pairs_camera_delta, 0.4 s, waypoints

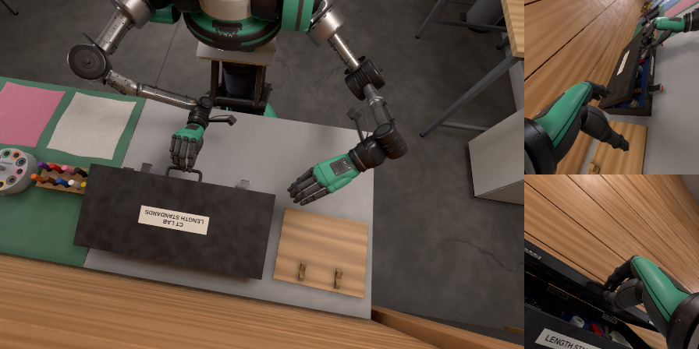R -214 -21 776, -16 99 2, -5 2 -100, 5, tips 14 33 124, 21 53 125, 4 53 126, -12 51 120, -27 49 109. L 129 27 707, -27 45 85, 88 -24 41, 96, tips 15 12 123, 21 -106 124, 4 -106 125, -13 -107 121, -28 -105 102. Base. Camera 1687, 1 -35 -94

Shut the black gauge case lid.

R: position x=-1 y=+9 z=+36 rotation rx=-0.5 ry=-0.6 rz=-0.2 grip=-5 thumb thumb_x=+2 thumb_y=+19 thumb_z=-7 index index_x=+0 index_y=-6 index_z=-2 middle middle_x=+0 middle_y=-4 middle_z=-2 ring ring_x=+0 ring_y=+1 ring_z=+0 little little_x=-1 little_y=+1 little_z=+0 | L: position x=+0 y=+2 z=+1 rotation rx=+0.1 ry=+0.0 rz=+0.0 grip=-1 thumb thumb_x=+0 thumb_y=+0 thumb_z=+0 index index_x=+0 index_y=+0 index_z=+0 middle middle_x=+0 middle_y=+0 middle_z=+0 ring ring_x=+0 ring_y=+0 ring_z=+0 little little_x=+0 little_y=+0 little_z=+0 | base forward=+0 left=+0 turn_left=+0.0
